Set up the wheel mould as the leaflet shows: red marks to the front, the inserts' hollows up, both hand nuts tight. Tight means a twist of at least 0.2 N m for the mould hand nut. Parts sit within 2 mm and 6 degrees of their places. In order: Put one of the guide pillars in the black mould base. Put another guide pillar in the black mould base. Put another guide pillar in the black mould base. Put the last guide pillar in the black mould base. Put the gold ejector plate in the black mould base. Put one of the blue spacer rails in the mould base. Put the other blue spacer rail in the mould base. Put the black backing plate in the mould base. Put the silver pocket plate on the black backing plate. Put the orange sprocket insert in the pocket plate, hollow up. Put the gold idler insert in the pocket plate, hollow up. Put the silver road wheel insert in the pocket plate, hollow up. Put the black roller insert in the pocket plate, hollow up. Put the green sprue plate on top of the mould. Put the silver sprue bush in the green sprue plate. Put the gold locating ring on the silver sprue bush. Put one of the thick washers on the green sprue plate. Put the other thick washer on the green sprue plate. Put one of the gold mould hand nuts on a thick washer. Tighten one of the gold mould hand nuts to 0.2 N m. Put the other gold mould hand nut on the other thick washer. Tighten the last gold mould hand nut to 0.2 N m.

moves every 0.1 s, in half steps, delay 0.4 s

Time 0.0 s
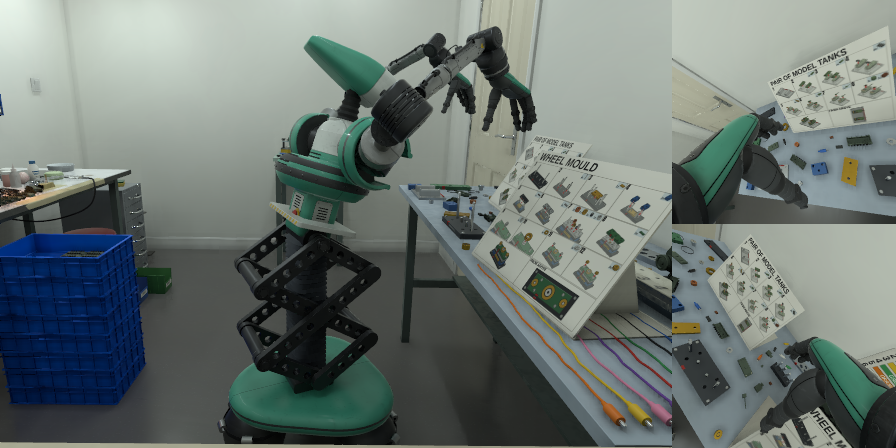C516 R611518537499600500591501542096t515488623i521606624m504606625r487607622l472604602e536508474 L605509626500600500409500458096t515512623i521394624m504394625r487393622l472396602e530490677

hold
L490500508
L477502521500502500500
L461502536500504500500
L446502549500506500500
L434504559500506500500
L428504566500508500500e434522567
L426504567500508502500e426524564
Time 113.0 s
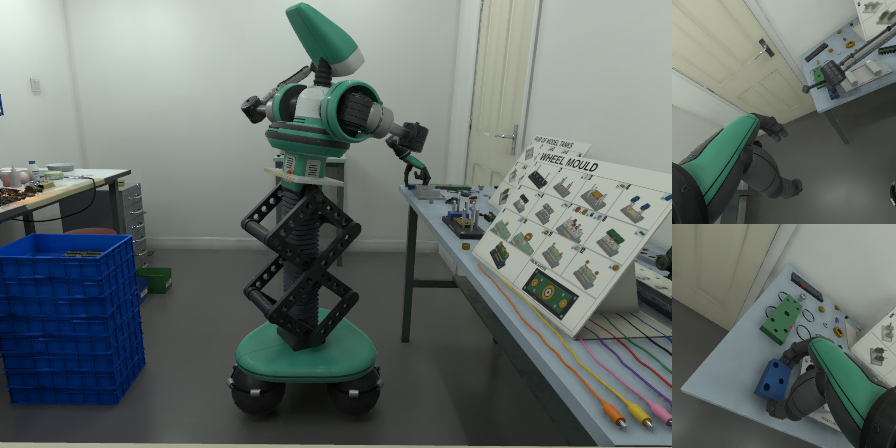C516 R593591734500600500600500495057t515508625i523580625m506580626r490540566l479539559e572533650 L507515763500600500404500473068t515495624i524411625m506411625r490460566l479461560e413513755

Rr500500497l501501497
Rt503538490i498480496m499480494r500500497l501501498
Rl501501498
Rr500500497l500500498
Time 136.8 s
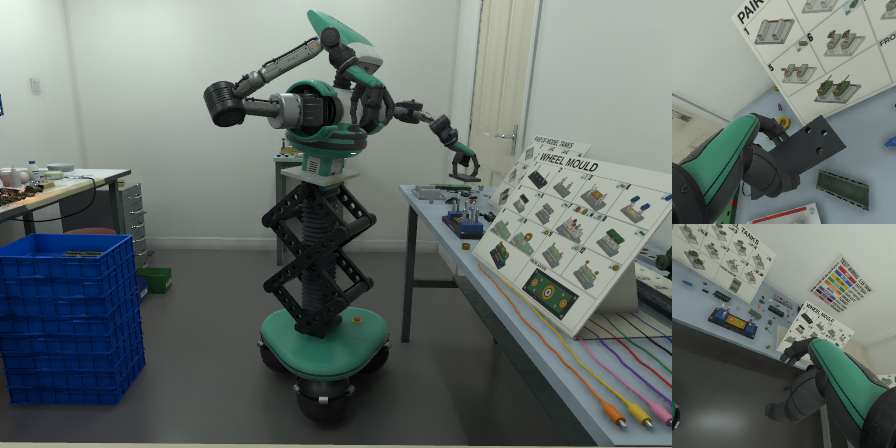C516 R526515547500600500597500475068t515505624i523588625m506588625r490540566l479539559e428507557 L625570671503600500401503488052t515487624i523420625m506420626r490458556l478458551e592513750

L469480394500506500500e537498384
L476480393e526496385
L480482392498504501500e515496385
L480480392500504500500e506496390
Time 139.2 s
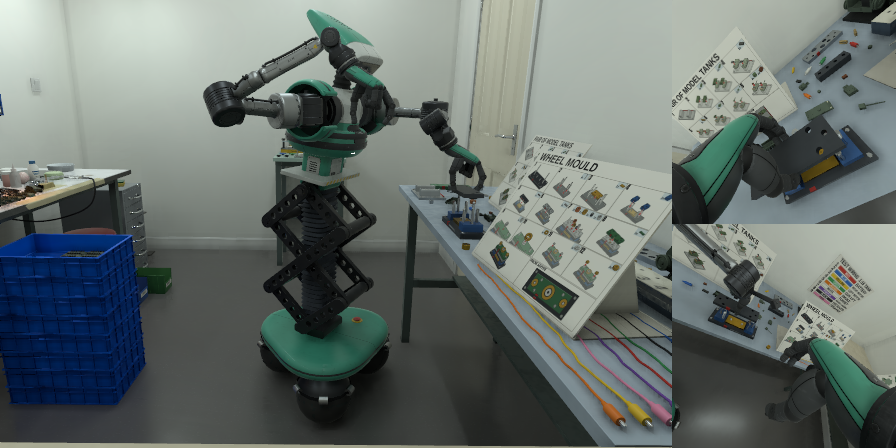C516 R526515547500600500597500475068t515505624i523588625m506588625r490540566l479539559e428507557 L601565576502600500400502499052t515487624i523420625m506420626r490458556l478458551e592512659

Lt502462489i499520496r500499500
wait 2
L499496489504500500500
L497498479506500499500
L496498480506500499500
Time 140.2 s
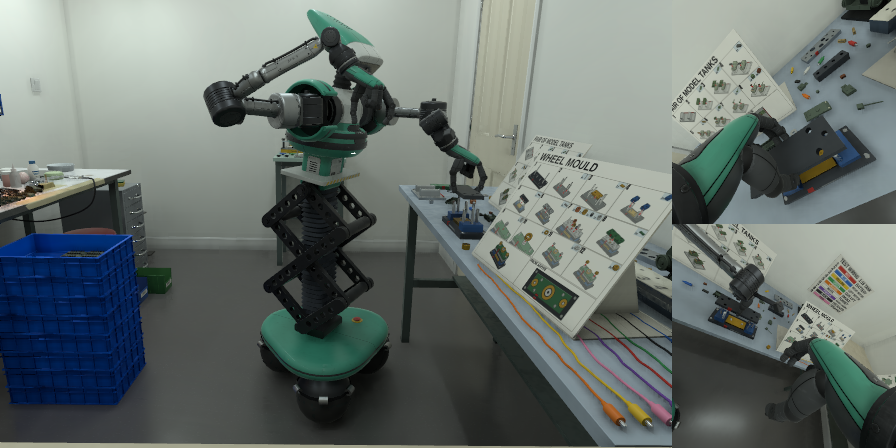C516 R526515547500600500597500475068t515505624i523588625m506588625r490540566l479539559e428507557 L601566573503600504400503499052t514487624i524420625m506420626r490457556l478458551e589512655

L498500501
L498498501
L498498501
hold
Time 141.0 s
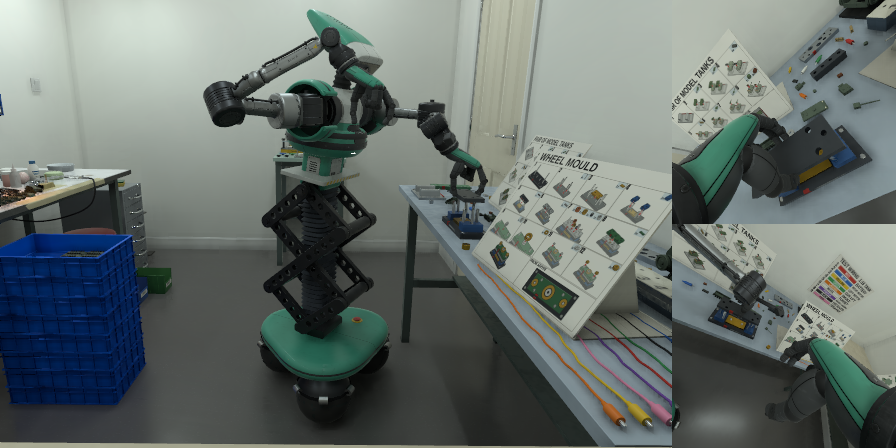C516 R526515547500600500597500475068t515505624i523588625m506588625r490540566l479539559e428507557 L601568572503600504400503499052t514487624i524420625m506420626r490457556l478458551e588514654

hold
Lt504462490
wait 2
L498488501
L498482501
L498480501
L499482503
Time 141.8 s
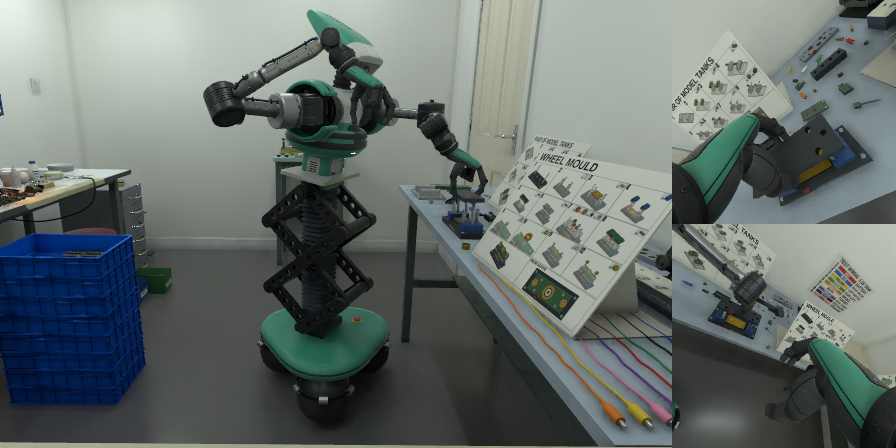C516 R526515547500600500597500475068t515505624i523588625m506588625r490540566l479539559e428507557 L601568572503600504400503499052t514487624i524421625m506420626r490457556l478458551e588514654

L499486503
hold
hold
hold
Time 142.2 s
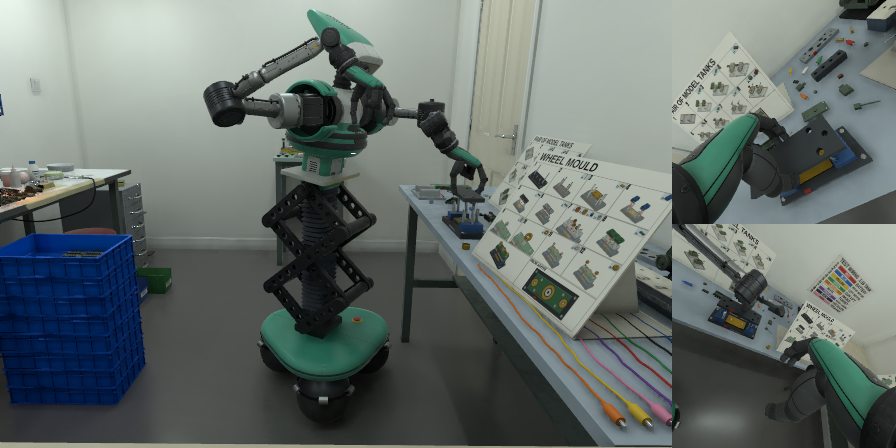C516 R526515547500600500597500475068t515505624i523588625m506588625r490540566l479539559e428507557 L601566572503600504400503499052t514487624i524421625m506420626r490457556l478458551e588513654

hold
hold
hold
L499496498
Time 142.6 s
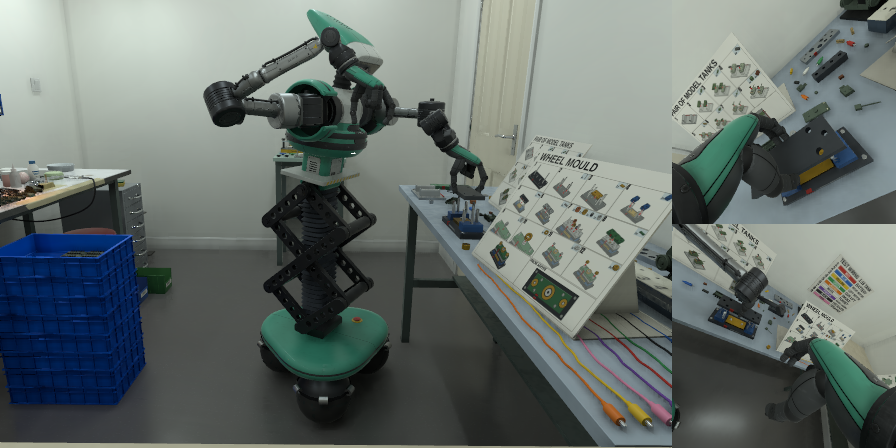C516 R526515547500600500597500475068t515505624i523588625m506588625r490540566l479539559e428507557 L601565572503600504400503499052t514487624i524421625m506420626r490457556l478458551e588513654

L501498497501498502500
L501500497t505461489i498520497
L500498500
L498498501
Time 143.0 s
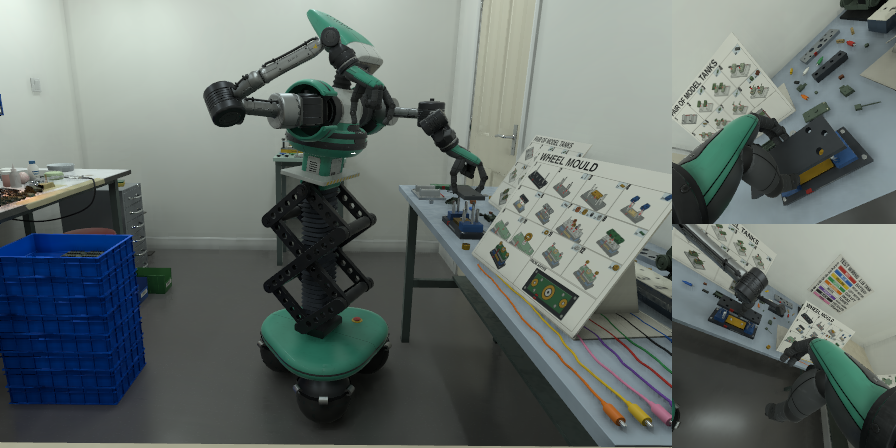C516 R526515547500600500597500475068t515505624i523588625m506588625r490540566l479539559e428507557 L601565572503600504400503499052t514487624i524421625m506420626r490457556l478458551e588513654

L498498501
L498500501
L498500501
Lt502461489
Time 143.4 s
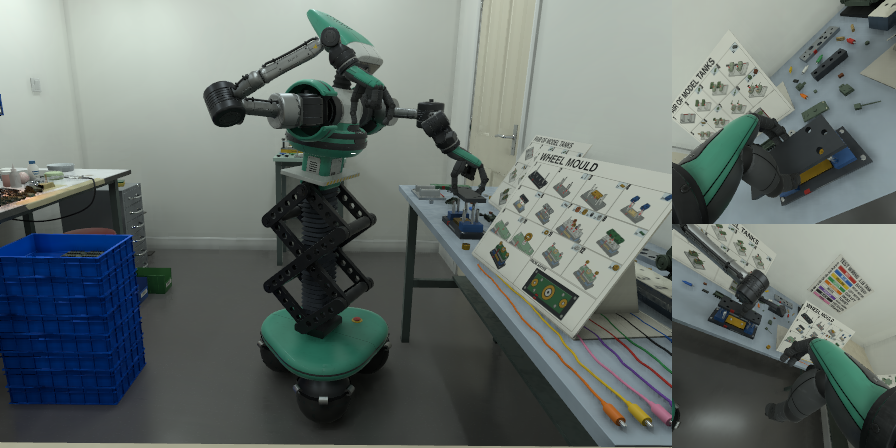C516 R526515547500600500597500475068t515505624i523588625m506588625r490540566l479539559e428507557 L601567571502600505400502498052t516487624i524420626m506420626r490457556l478458551e587513653

L498500501
hold
hold
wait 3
L498496501
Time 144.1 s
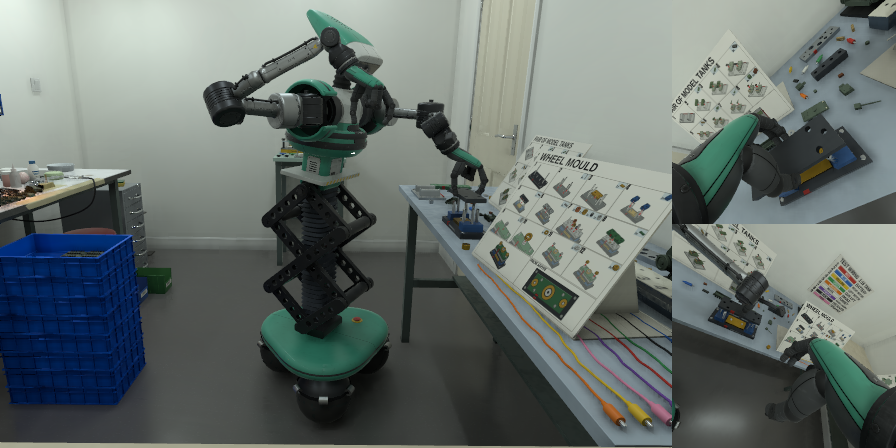C516 R526515547500600500597500475068t515505624i523588625m506588625r490540566l479539559e428507557 L601567571502600505400502498052t516487624i524420626m506420626r490457556l478458551e587514653

L498492501
L498488501t501462489
L501484502
L501484502
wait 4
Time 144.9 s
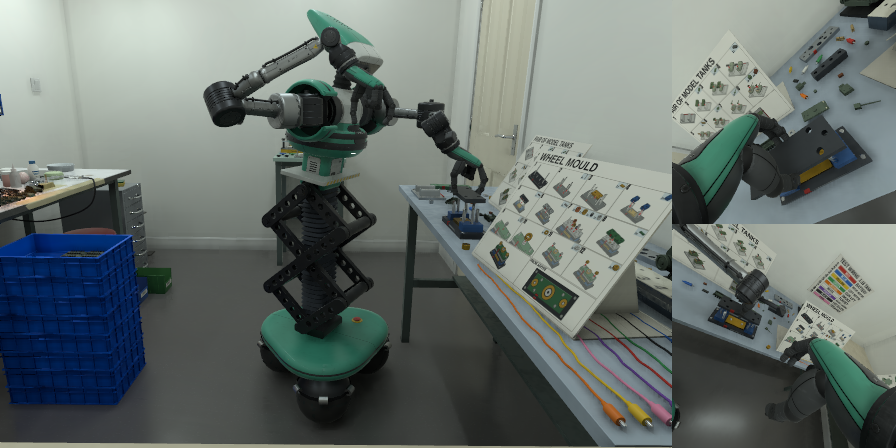C516 R526515547500600500597500475068t515505624i523588625m506588625r490540566l479539559e428507557 L601566572502600505400502498052t515487624i524421626m506420626r490457556l478458551e587513653

hold
hold
L498492501498500496500
L498494501495500496500
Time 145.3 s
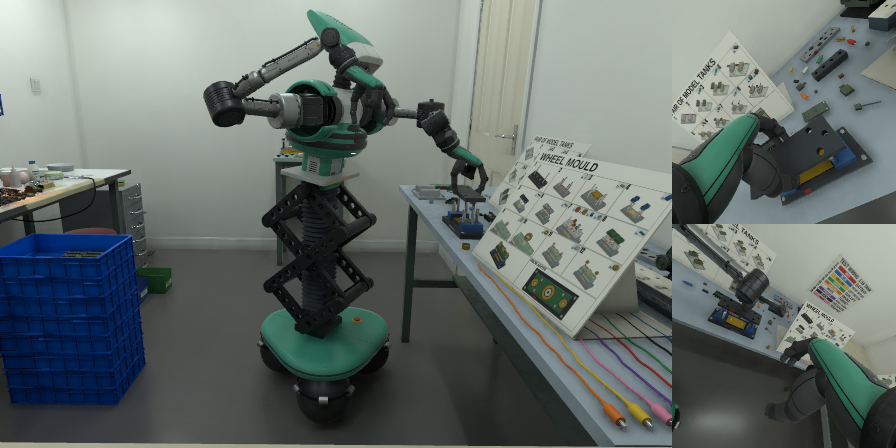C516 R526515547500600500597500475068t515505624i523588625m506588625r490540566l479539559e428507557 L601566572502600505400502498052t515487624i524421626m506420626r490457556l478458551e587513653

L499496503e505494504
L499500503e503496501
L500500500e500498500
L498500501e500502500
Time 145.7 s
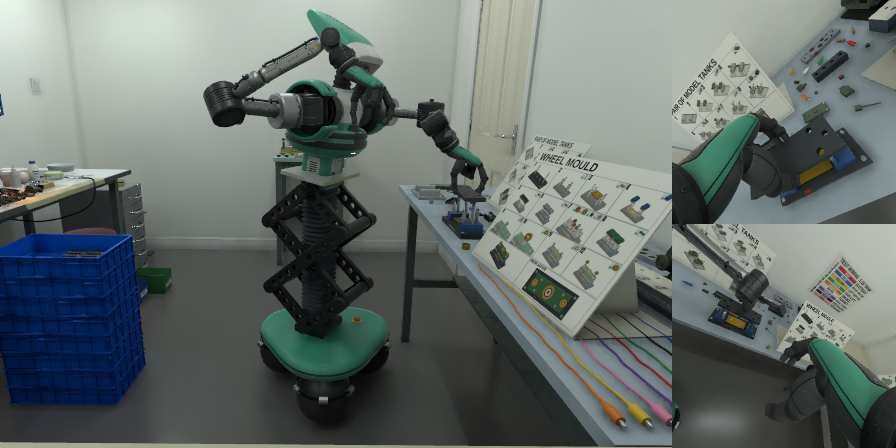C516 R526515547500600500597500475068t515505624i523588625m506588625r490540566l479539559e428507557 L601566571504600503400504498052t514487624i524421626m506420626r490457556l478458551e588513654

L498498501
L498500501
hold
hold
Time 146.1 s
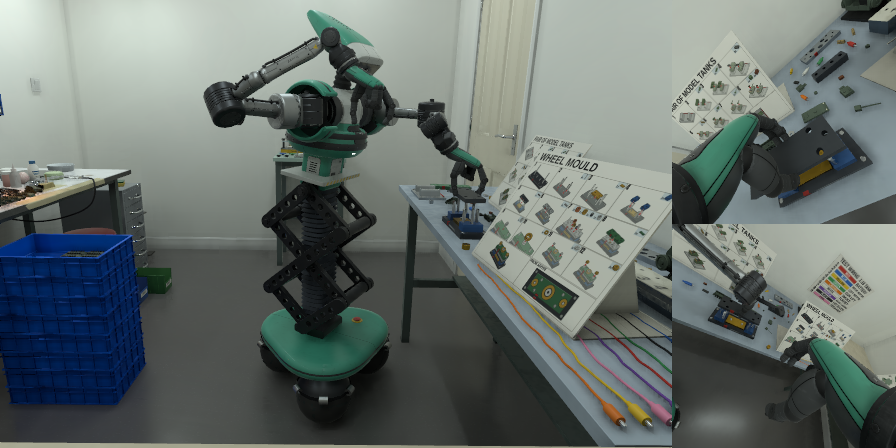C516 R526515547500600500597500475068t515505624i523588625m506588625r490540566l479539559e428507557 L601567571504600503400504498052t514487624i524421626m506420626r490457556l478458551e588513654

hold
hold
hold
hold
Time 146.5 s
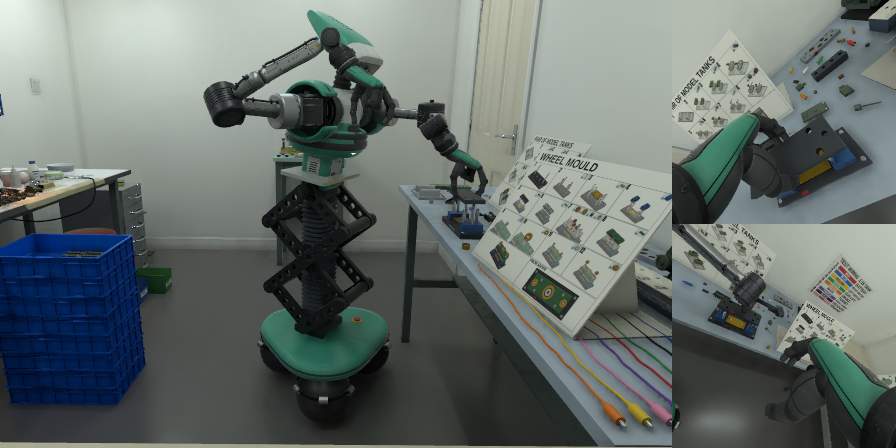C516 R526515547500600500597500475068t515505624i523588625m506588625r490540566l479539559e428507557 L601568572504600503400504498052t514487624i524421626m506420626r490457556l478458551e588514654

hold
L498528501
L500560500e495544503
L500564500
L500546500
L498526501
L498518501t505461489m500519494
Le498512501
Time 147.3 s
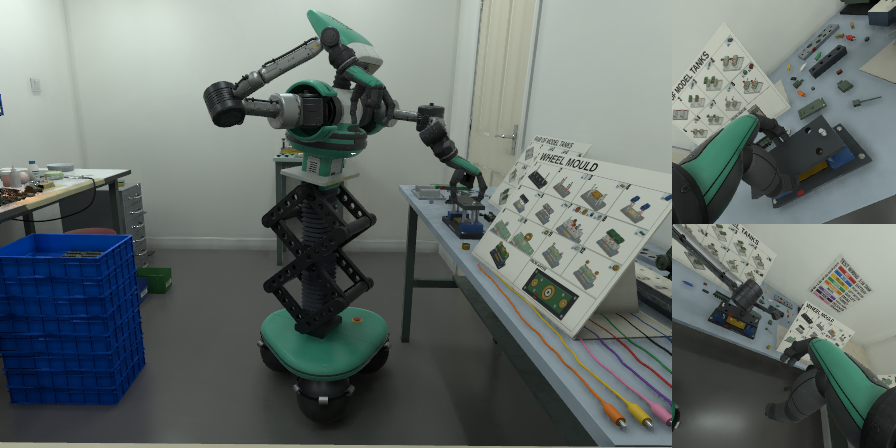C516 R526515547500600500597500475068t515505624i523588625m506588625r490540566l479539559e428507557 L601577572504600503400504498052t514487624i524421626m506420626r490457556l478458551e587521654

hold
hold
hold
hold
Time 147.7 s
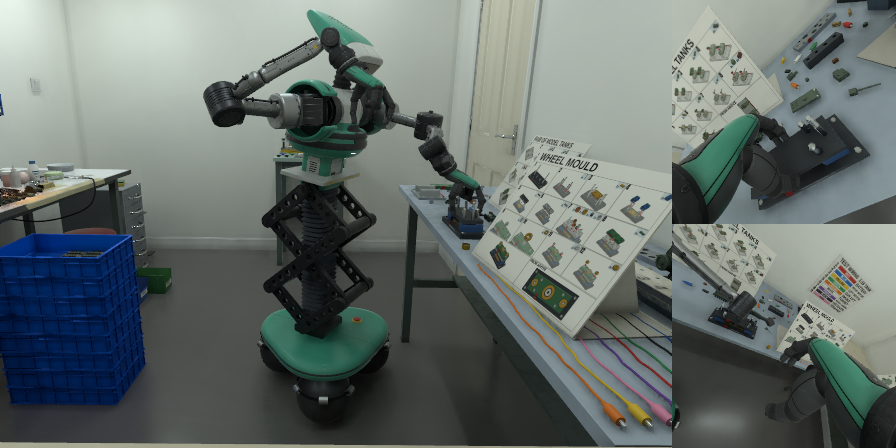C516 R526515547500600500597500475068t515505624i523588625m506588625r490540566l479539559e428507557 L601583572504600503400504498052t514487624i524421626m506420626r490457556l478458551e586524654

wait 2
L498500501t502479497i499510499m500510498
Lt499500500i500501500m500501500
Lt500501500i500499500m500499500
Lt500502500i500499500m500499500
Lt500501500i500498500m500498500
Lt500502500i500498500m500498500
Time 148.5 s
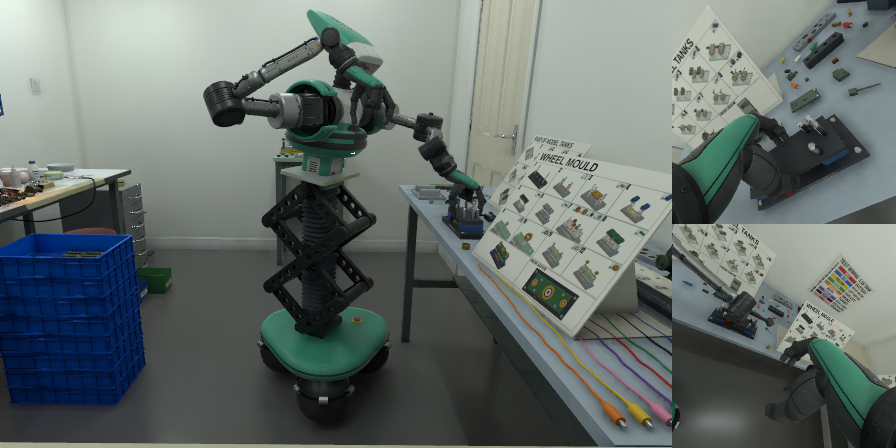C516 R526515547500600500597500475068t515505624i523588625m506588625r490540566l479539559e428507557 L601583572504600503400504498053t514488624i524420626m507420626r490457556l478458551e586525654

Lt501507499i500492499m500492499r500502504l500501503
Lt501506499i500492499m500492499r500501504
Lt501504500i500495500m500495499r500502507l501502506
Lt500500501m499500500l501501504
Lt500499501i500501500r500500503l500500503
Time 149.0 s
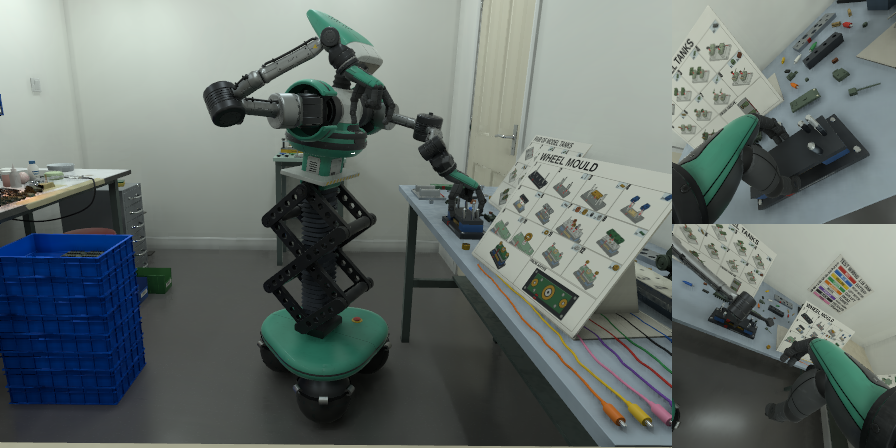C516 R526515547500600500597500475068t515505624i523588625m506588625r490540566l479539559e428507557 L601583572504600503400504498062t514492624i524416626m507415626r490457557l478459551e586525654

Lr500500502l500500502
Lr500500502
hold
Lr500500502l501500501
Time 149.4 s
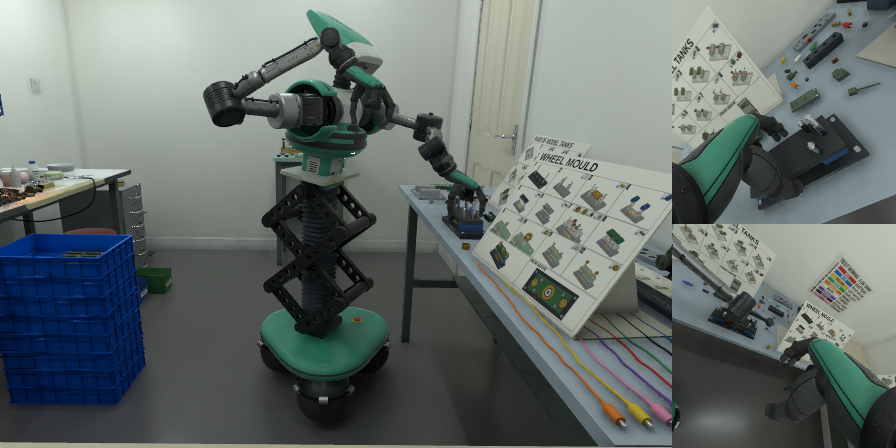C516 R526515547500600500597500475068t515505624i523588625m506588625r490540566l479539559e428507557 L601583572504600503400504498069t515495624i524411625m506411625r490459563l478460557e586525654

hold
hold
L502500499l500501501
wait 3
L500482500t500501500i500499500m500499500
L501464502
